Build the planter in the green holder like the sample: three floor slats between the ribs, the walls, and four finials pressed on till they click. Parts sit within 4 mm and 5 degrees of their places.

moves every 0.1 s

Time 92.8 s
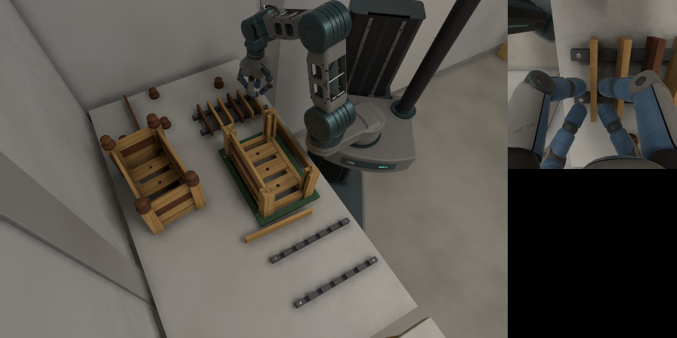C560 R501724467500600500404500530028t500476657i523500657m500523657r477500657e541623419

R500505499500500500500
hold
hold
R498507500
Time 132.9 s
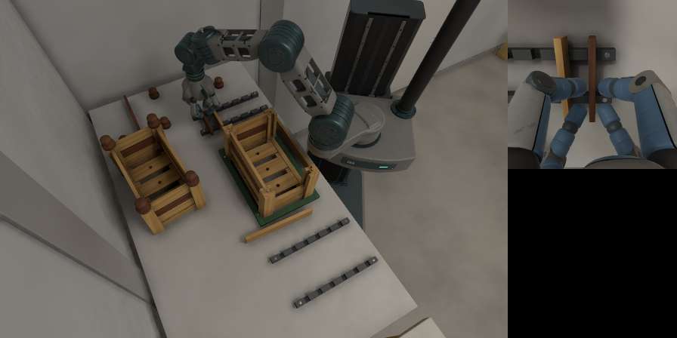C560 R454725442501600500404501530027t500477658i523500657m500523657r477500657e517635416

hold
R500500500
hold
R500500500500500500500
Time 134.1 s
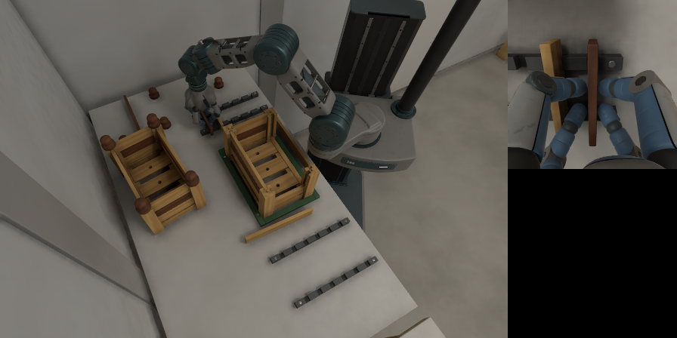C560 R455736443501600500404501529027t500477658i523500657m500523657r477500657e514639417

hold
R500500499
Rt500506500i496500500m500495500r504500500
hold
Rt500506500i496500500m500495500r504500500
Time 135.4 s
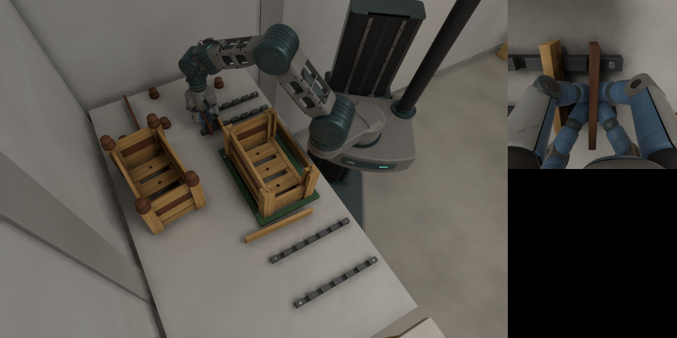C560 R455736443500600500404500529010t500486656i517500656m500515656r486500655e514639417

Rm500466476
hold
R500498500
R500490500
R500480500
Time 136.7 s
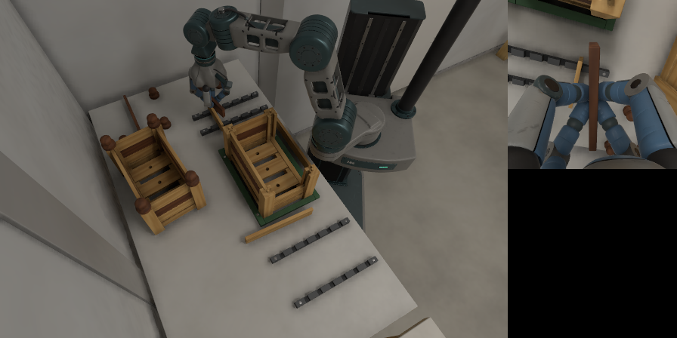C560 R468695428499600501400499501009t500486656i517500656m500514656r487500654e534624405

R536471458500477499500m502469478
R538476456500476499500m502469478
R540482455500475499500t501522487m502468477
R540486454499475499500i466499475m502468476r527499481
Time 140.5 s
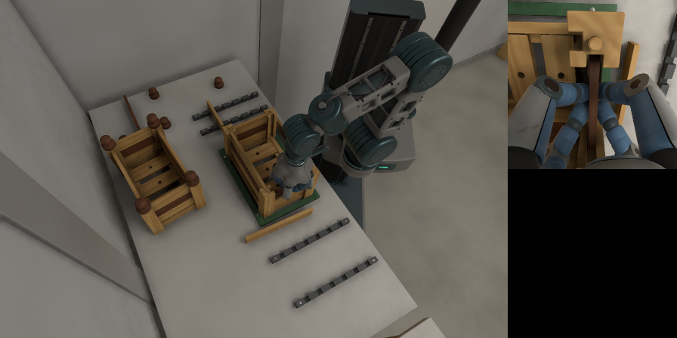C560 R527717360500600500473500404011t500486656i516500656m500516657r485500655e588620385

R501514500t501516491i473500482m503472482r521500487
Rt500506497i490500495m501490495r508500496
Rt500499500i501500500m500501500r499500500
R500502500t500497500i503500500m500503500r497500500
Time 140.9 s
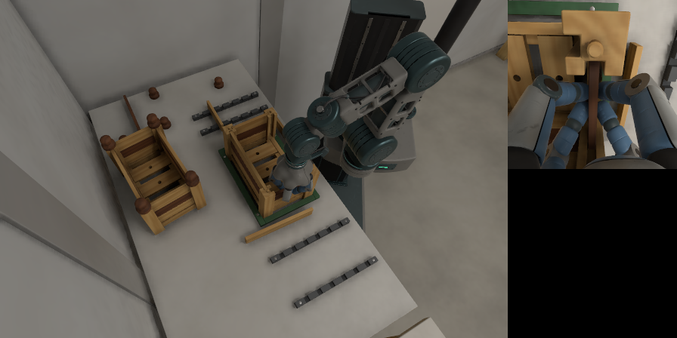C560 R527719360499600500473500404015t500484657i518500656m500518657r483500656e586620384

Rt500495500i505500500m500505500r495500500
Rt500489500i510500500m500510499r490500500
Rt500488501i511500501m500510500r488500501
Rt500492501i506500501m500507500r492500501
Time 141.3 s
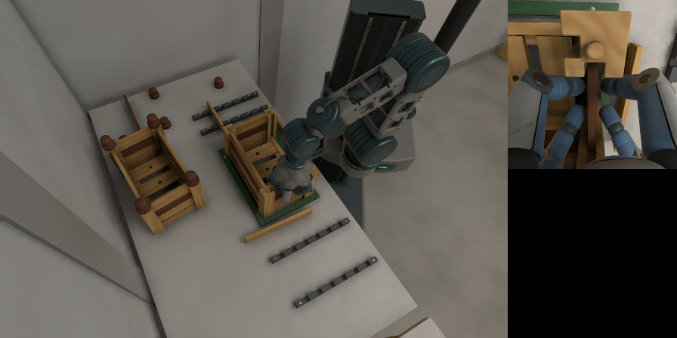C560 R527719360499600500473500404036t500472657i528500657m500527657r473500656e586620384

Rt500498501i501500501m500502501r498500501
Rt500501500
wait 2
R500491500
R499480501500501500500t500499500i501500500m500501500r499500500
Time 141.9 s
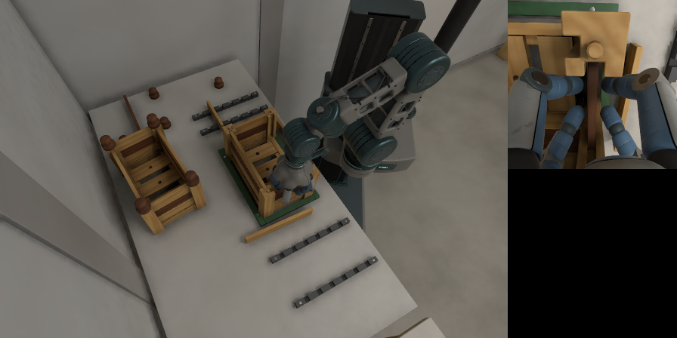C560 R527718360499600500473500404036t500472657i528500658m500528658r473500657e587620385

R496471507500503500500
R490466514500507499500
R481466526500514499500
R472469538500520500500
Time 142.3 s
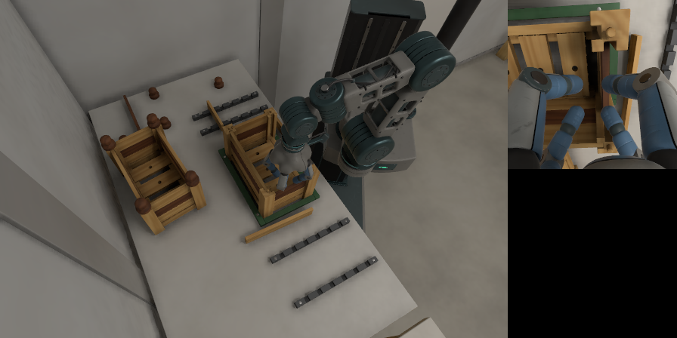C560 R523704366500600500462500407038t500471657i529500658m500529658r472500657e590620386

R467476546500524500500
R466482549501525499500
R465487551501526499500
R465490550500526500500
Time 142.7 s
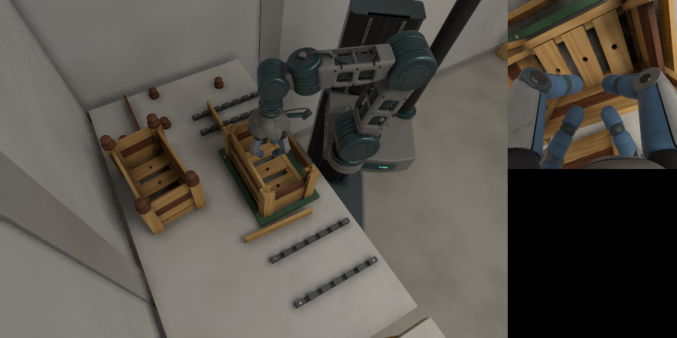C560 R508696386500600500432500427038t500471657i529500658m500529658r472500657e580620386

R465494551500526500500
R465498551501526500500
R464501551501527500500
R464503550500527501500
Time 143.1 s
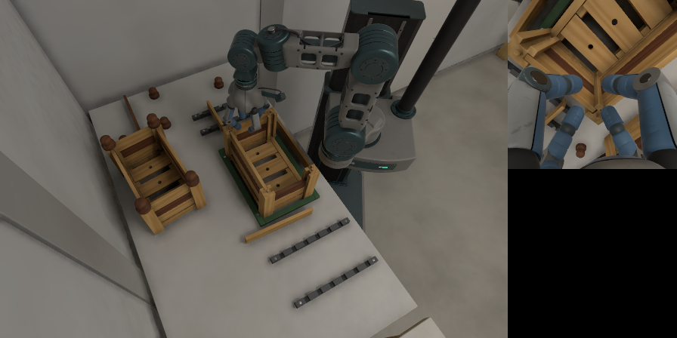C560 R493694407501600500409501458038t500471657i529500658m500529658r472500657e562620391

R465507550500526501500
R465511550501525501500
R466516549501525501500
R467521547500525501500
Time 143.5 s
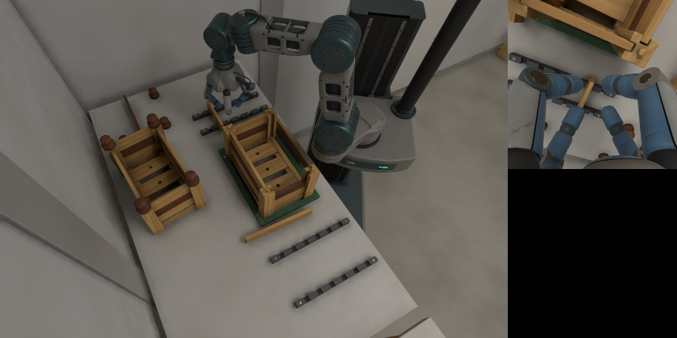C560 R479698426501600500400501490038t500471657i529500658m500529658r472500657e543622402

R469528544500523501500
R472535540501520501500
R478542529501515501500
R485545519500510501500
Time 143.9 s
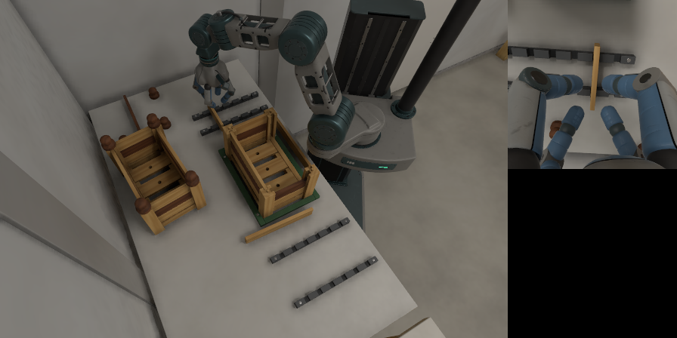C560 R467711444501600500403501523038t500471657i529500658m500529658r472500657e527628414

R493537509500505501500
R498526502
R500514498
hold
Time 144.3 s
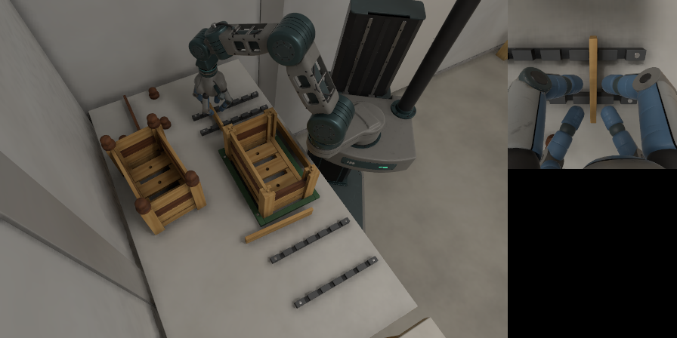C560 R464725448501600500404501530038t500471657i529500658m500529658r472500657e522631418

hold
hold
R500506500
R500513500
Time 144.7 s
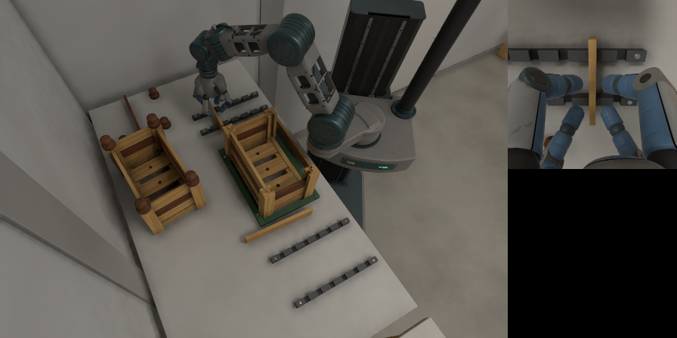C560 R464727448500600500404500529038t500471657i529500658m500529658r472500657e522632418

R500518500
R500518500
R501516500
R501514500
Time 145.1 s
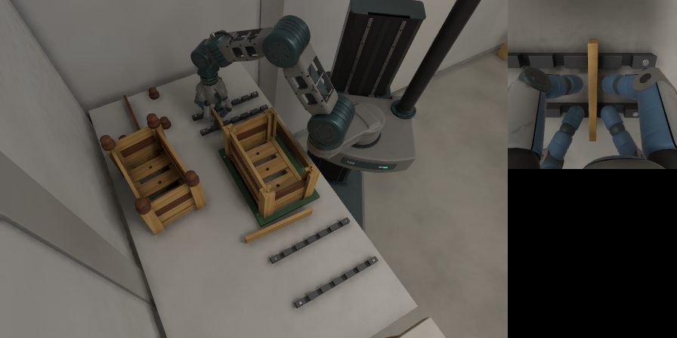C560 R464734448501600500404501529038t500471657i529500658m500529658r472500657e520634419

R500508500
R500503500
hold
Rt500505500i494500500m500495500r504500500
R500500499
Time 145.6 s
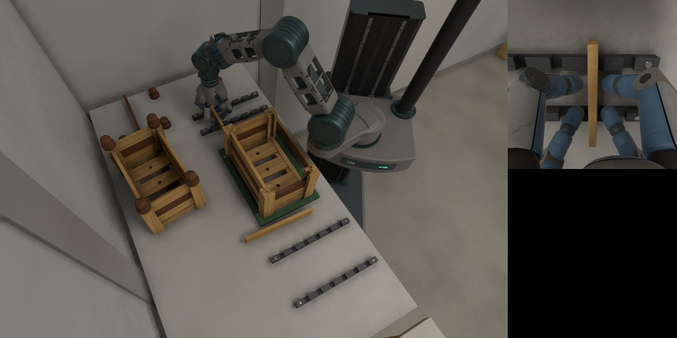C560 R464736448500600500404500529037t500472657i528500658m500528658r472500657e519634419

Rt500505500m500495500r504500500
Rt500505500i494500500m500494500r504500500
Rt500505500i494500500m500495500r504500500
Rt500505500i494500500m500494500r504500500
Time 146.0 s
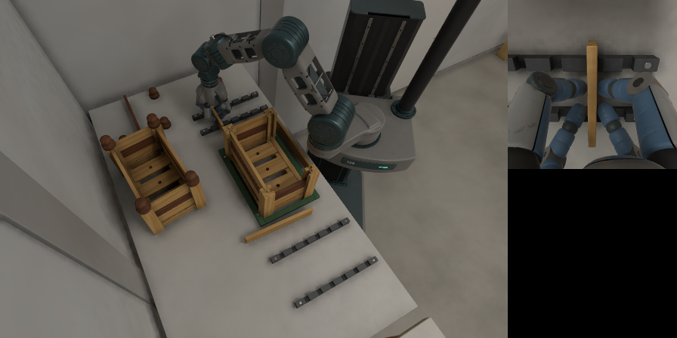C560 R464736447500600500404500529023t500479657i520500658m500521658r477500657e519634419

Rt500505500i494500500m500494500r504500500
Rt500501500i499500500m500494500r504500501
Rt500499499i500500499m500499499r505500500
Rt500506497i490500495m500492495r507500496
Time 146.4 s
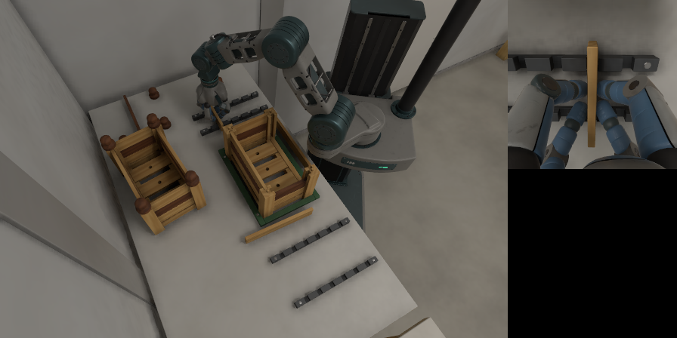C560 R464736447500600500404500529018t500481658i519500658m500518659r481500658e519634419

R500500501t500517492i475500487m500478487r520500488
R500500500t500524486i464500476m500466477r532500478
Rt500525485i463500474m500465475r534500476
Rm500466476r533500477
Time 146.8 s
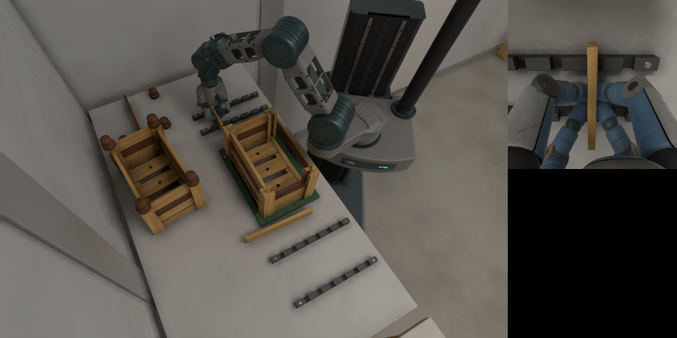C560 R464736447500600500404500529012t500484656i515500657m500515656r484500656e519635419

Rt500523486r531500478
Ri465500474
hold
hold
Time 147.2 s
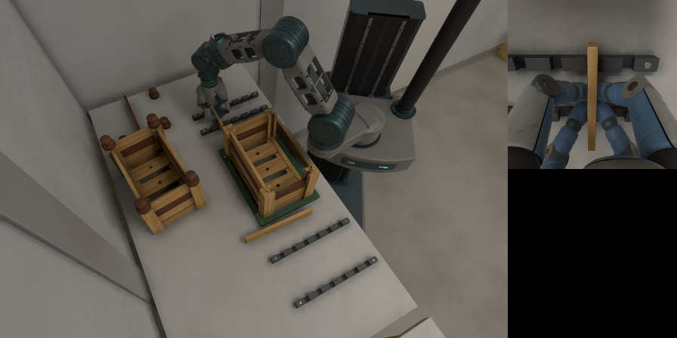C560 R464736447500600500404500529010t500484656i515500657m500513656r485500655e519634419

R500491500
R501480500m501469477
R501468499
R502460497500499500500
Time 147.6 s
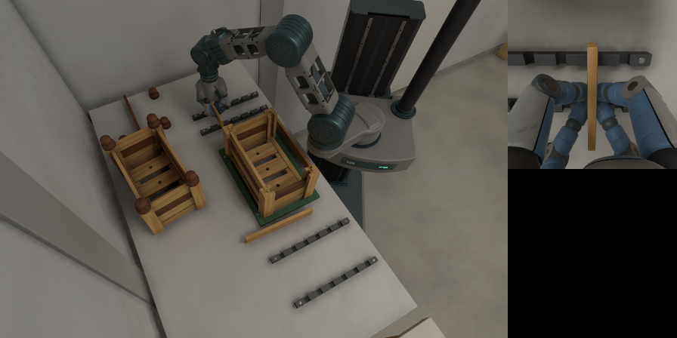C560 R464728447500600500404500529011t500484656i515500657m500514656r484500655e522632418

R506451491500495500500
R511446484500492500500
R517447476500488499500
R521452470500485499500
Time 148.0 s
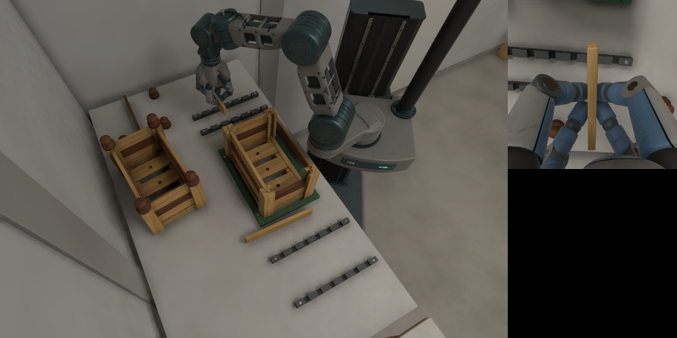C560 R467709443500600500402499521011t500484656i515500657m500514656r484500656e532625411

R525458464500481499500
R529464459500479499500
R531470455500477499500i465499474m501467476r531499478
R533476453500476499500
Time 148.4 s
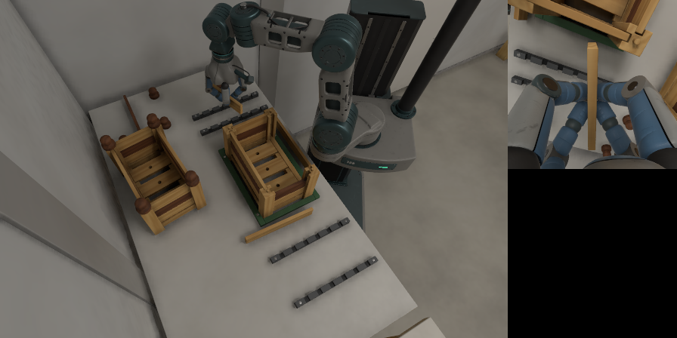C560 R480691425499600501401500489011t500484656i515500657m500514656r484500656e548621400

R534481451499475499500
R535485450499474499500i465499474m501467476r531499478
R535490450500474499500i465499474m501467476r531499478
R536493449500473499500i465499474m501467476r531499478e540500482
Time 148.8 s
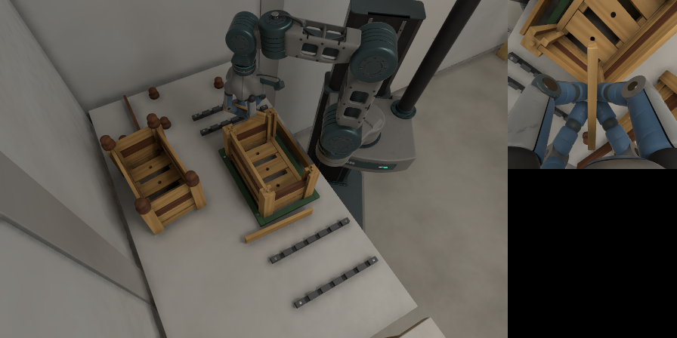C560 R495684404499600501411500454011t500484656i515500657m500514656r484500656e567620391

R536496448500473499500i465499474m501467476r531499478
R536499449500474499500i465499474m501467476r531499478
R535503450500474499500i465499474m501467476r531499478
R535506450500474499500i465499474m501467476r531498478
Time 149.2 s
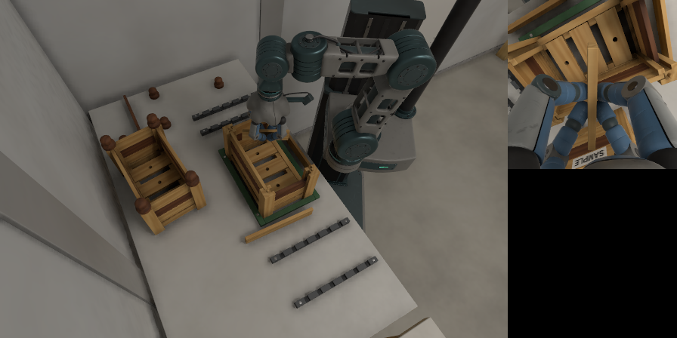C560 R511683383499600501436500423011t500484656i515500657m500514656r484500656e583620387

R535509450499475499500i465498474m501467477r531498478
R533512453499476500500i465498474m501467477r531498478
R527517462499480500500i465498474m501467476r531498478
R519520473500486499500i464498474m501467476r531498478
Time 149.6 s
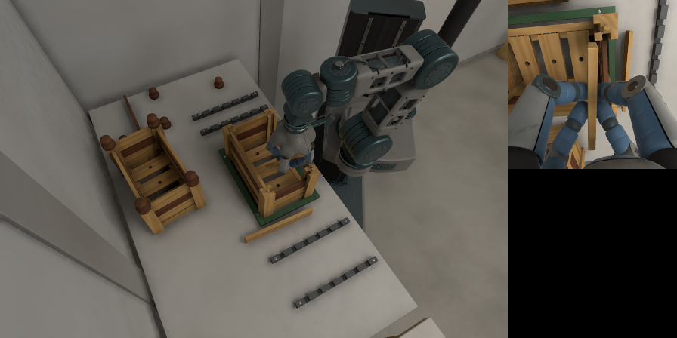C560 R525689364499600501466500406011t500484656i515500657m500514656r484500656e593621389

R509520486500493499500i464498474m501467476r531498478
R502517496i464498474m501467476r531498478
R500510501499500500500i464498473m502467476r531498478
Ri464498473m502467476r531498478
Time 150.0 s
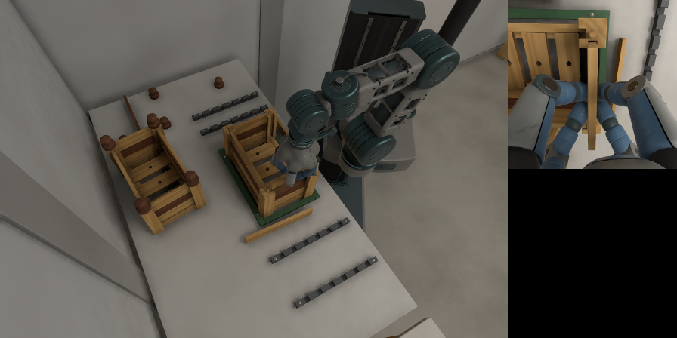C560 R527696360500600501472501404011t500484656i515500657m500514656r484500656e593621388

R500500500i464498473m502467476r531498478
Ri464498473m502467476r531498478
Ri464498473m502467476r531498478
R500502500i464498473m502467476r531498478
R500507500i464498473m502467476r531498478
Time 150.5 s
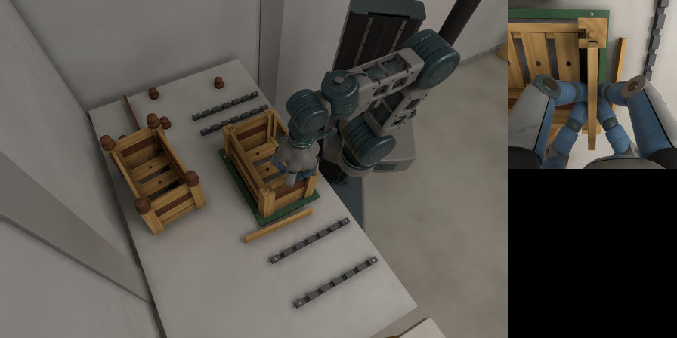C560 R527696360500600501472501404011t500484656i515500657m500514656r484500656e593621388

R500510500i464498473m502467476r531498478
R500510500i464498473m502467476r531498478
R500507500i464498473m502467476r531498478
Ri464498473m502467476r531498478
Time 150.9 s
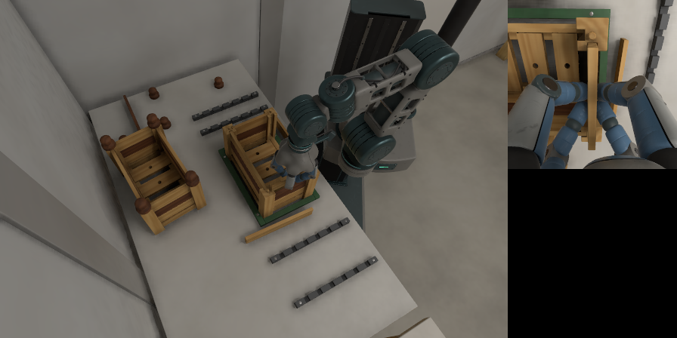C560 R527700360500600501471501404011t500484656i515500657m500514656r484500656e592621388

Ri464498473m502467476r531498478
Ri464498473m502467476r531498478
Ri464498473m502467476r531498478
R500501500i464498473m502467476r531498478
R500510500i464498473m502467476r531498478
R500519500i464498473m502467476r531498478
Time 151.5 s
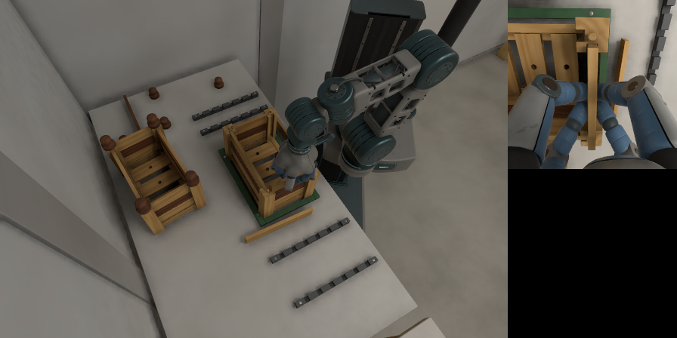C560 R527703360500600501472501404011t500484656i515500657m500514656r484500656e592621388

R499520500i464498473m502467476r531498478
R500516500t500518490i472498481m502474484r524498485
R500509501t500506497i490499495m501491495r509499496
R500503500t500499500i501500500m500501500r499500500
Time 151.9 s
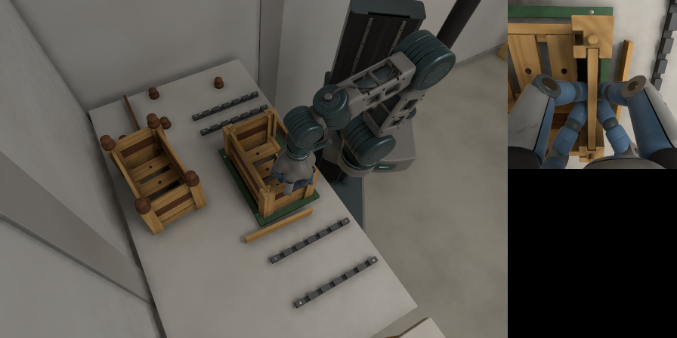C560 R527709360500600501472501404013t500483656i516500657m500515657r483500656e590620387

Rt500497500i503500500m500503500r497500500
Rt500495500i505500500m500505500r495500500
Rt500490500i511500499m500511499r490500500
Rt500489501i512500500m500512500r489500501
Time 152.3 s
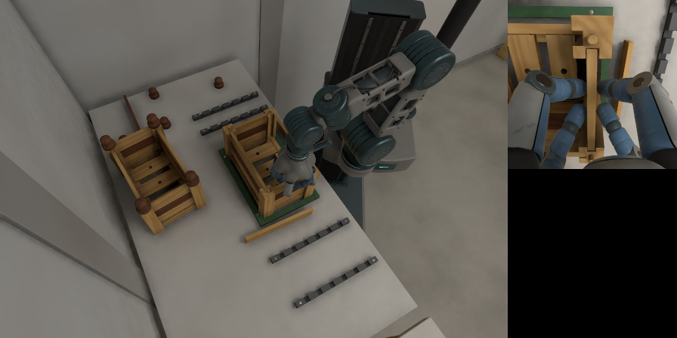C560 R527709360500600501471501404029t500475657i523500657m500523657r476500656e590620387

Rt500494501i508500500m500508501r493500501
Rt500499501i502500501m500502501r499500501
Ri499500500
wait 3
R500490500
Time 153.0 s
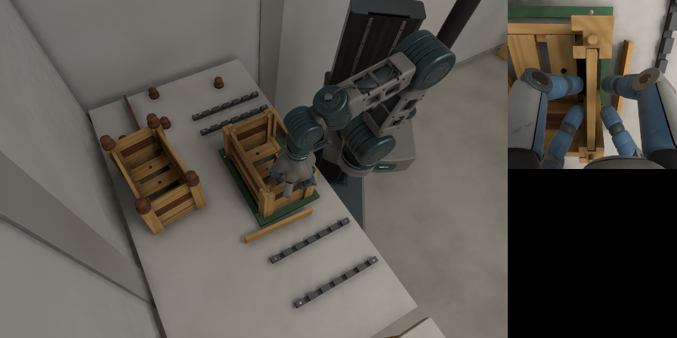C560 R527709360500600501472501404036t500472658i528500657m500527657r472500657e590620387

R502480499
R512471496500497500500
R524468492500494500500
R539468489500488500500
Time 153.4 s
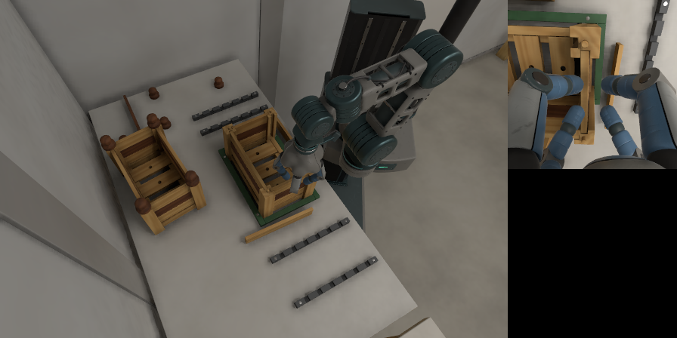C560 R532698359500600500475500403036t500472658i528500657m500527657r472500657e597621390

R551470488500482500500
R558475490500479499500
R561479492500480499500e534512525
R561483495501481499500e531508524
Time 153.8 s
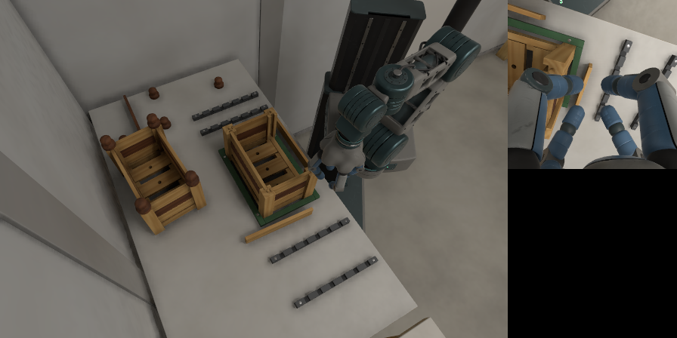C560 R555687355499600500503500400036t500472658i528500657m500527657r472500657e612626400

R562485497501482499500
R563487499501483499500
R563489501501484500500
R564492502501485500500e539495520
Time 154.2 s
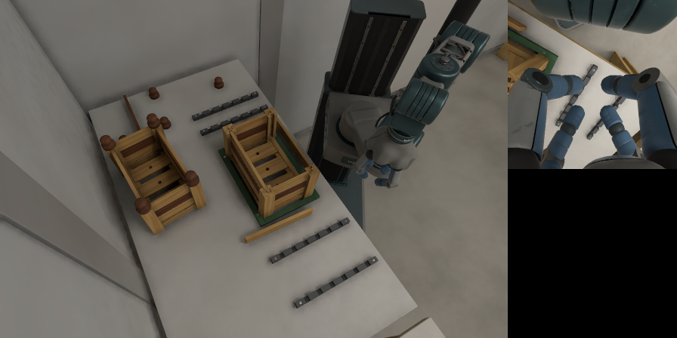C560 R578681354499600500525500403036t500472658i528500657m500527657r472500657e623631412

R565495502500485499500
R567499504500486499500
R559501505500488499500
R542506503500493499500
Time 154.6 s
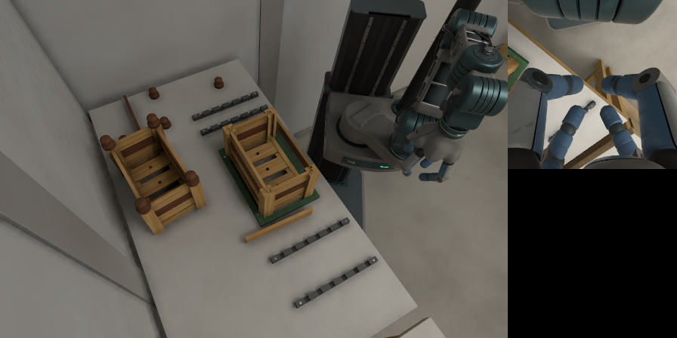C560 R608680357499600500546501411036t500472658i528500657m500527657r472500657e630629424

R528511500
R514509500
R504505499e482487498
Re485486496
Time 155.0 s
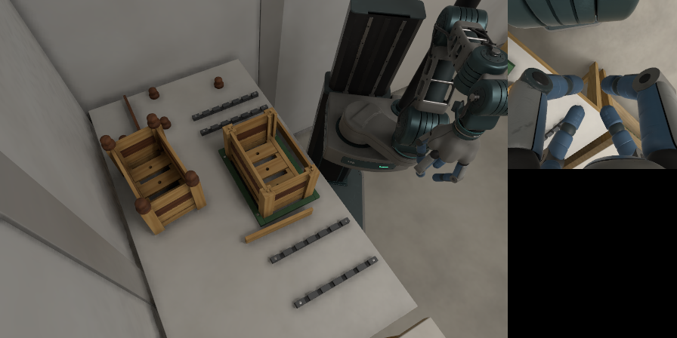C560 R615682357499600500548500412036t500472658i528500657m500527657r472500657e627629427

Re485487495
Re485487496
hold
hold
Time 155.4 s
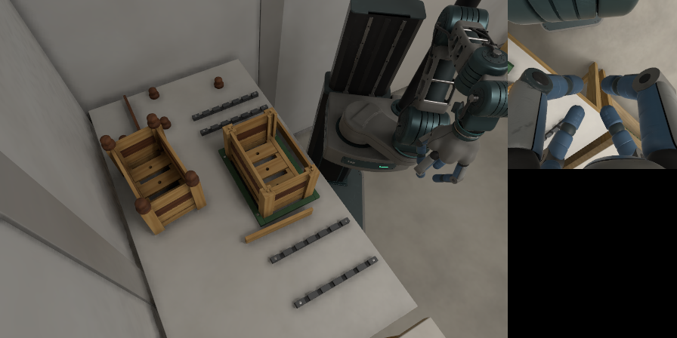C560 R616682357499600500548500412036t500472658i528500657m500527657r472500657e627629427

B498500498
B490500494
B478500489
B466500484
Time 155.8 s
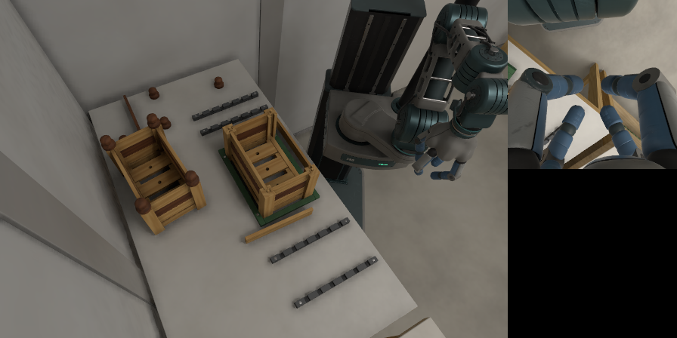C560 R615683361499600500546501411036t500472658i528500657m500527657r472500657e628629431

B456501479
B448501473
B442502471
B438502470
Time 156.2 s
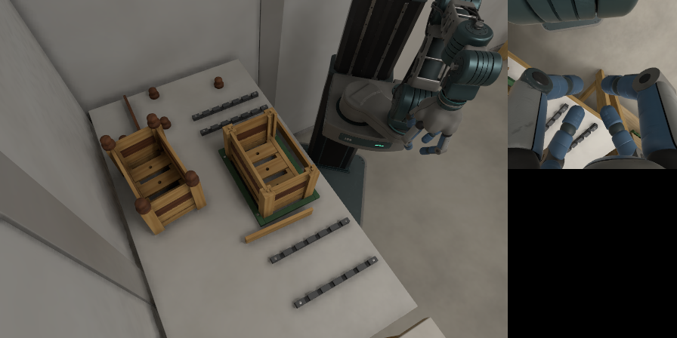C560 R613683382499600500539501408036t500472658i528500657m500527657r472500657e631629451

B437502471
B439502472
B444501473
B450501476
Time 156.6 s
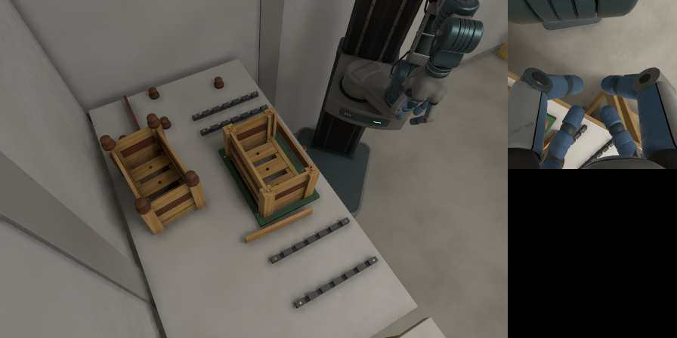C560 R613682407499600500531500405036t500472658i528500657m500527657r472500657e638629474

B458501479
B468501484
B480500492
B492500497
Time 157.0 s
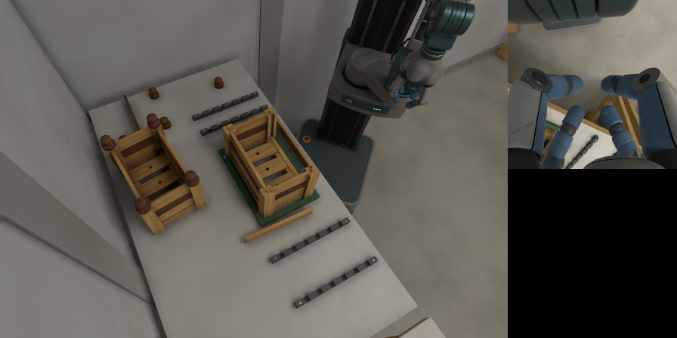C560 R614682421499600500526500403036t500472658i528500657m500527657r472500657e642629486

B498500492
B498500480
B495500465
B492501453
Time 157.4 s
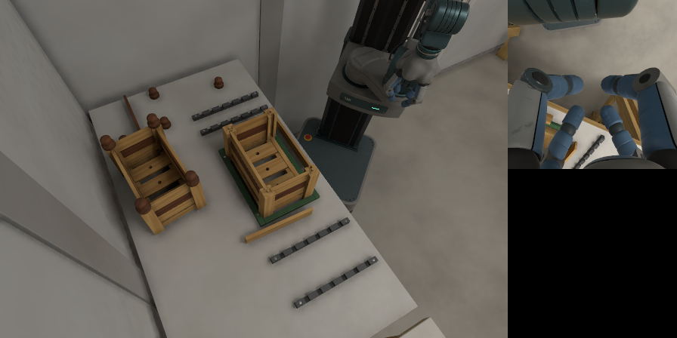C560 R610682422499600500520500402036t500472658i528500657m500527657r472500657e642629486

R499500500 B490501443
B489501436
B489501431
B488501429
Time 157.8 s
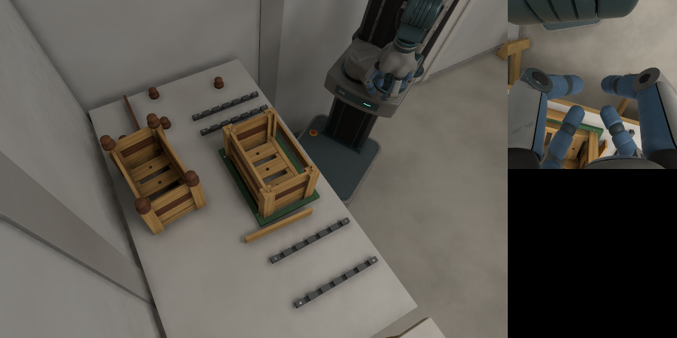C560 R598682427499600500504500400036t500472658i528500657m500527657r472500657e640629484

B488501430
B488501433
B490501439
B491501448
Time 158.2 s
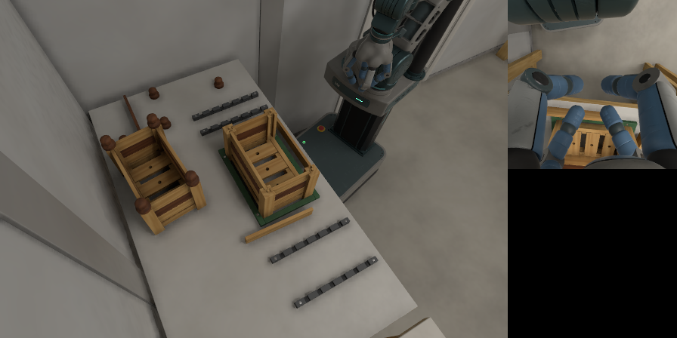C560 R583683438500600501480500402036t500472658i528500657m500527657r472500657e637629484

B493501460
B495501472
B498500485
R501500499
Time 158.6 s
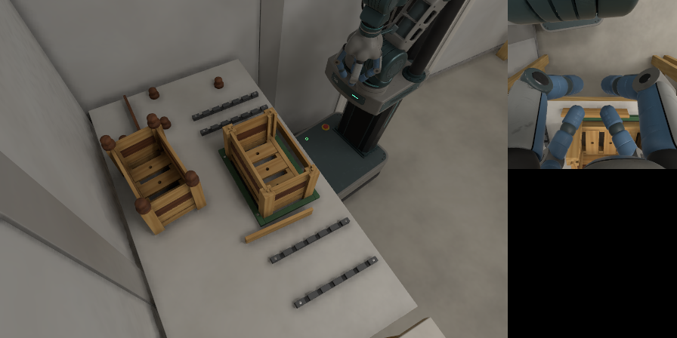C560 R578683443500600501471500404036t500472658i528500657m500527657r472500657e636629483

hold
hold
hold
hold
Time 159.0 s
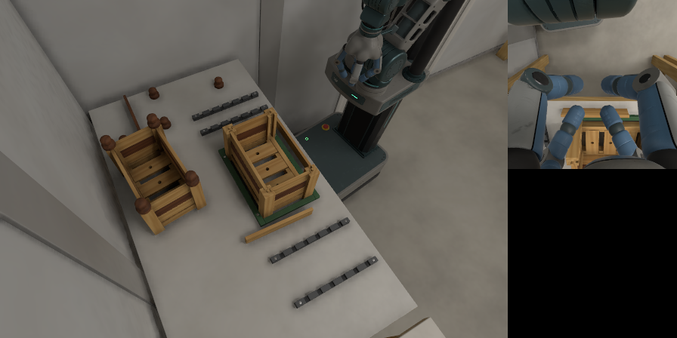C560 R578683443500600501471500404036t500472658i528500657m500527657r472500657e636629484

B503500499
B512500495
B525500490
B538499484
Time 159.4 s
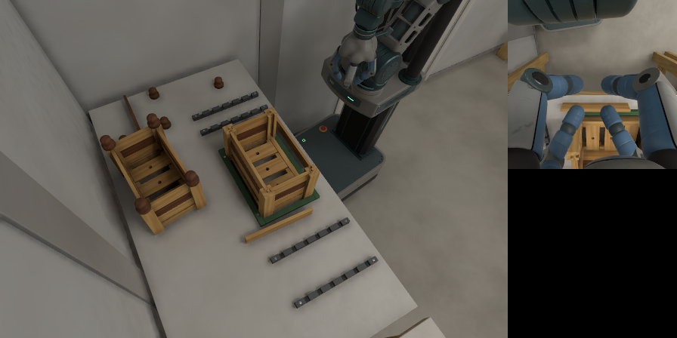C560 R571682439499600500469500405036t500472658i528500657m500527657r472500657e631629480

B548499479
B555499478
B559499478
B560498477
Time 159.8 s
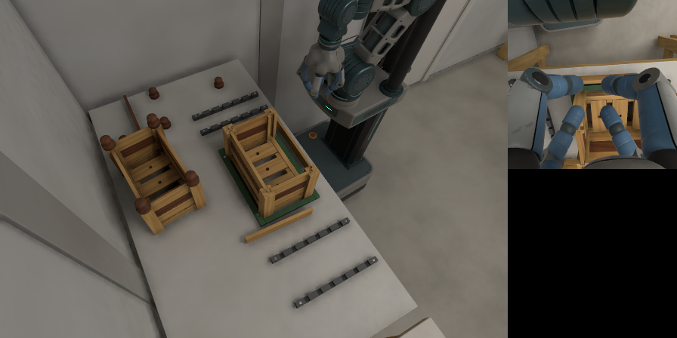C560 R545683428500600501463500407036t500472658i528500657m500527657r472500657e610629466

B559498478
B554499482
B546499485
B536499487
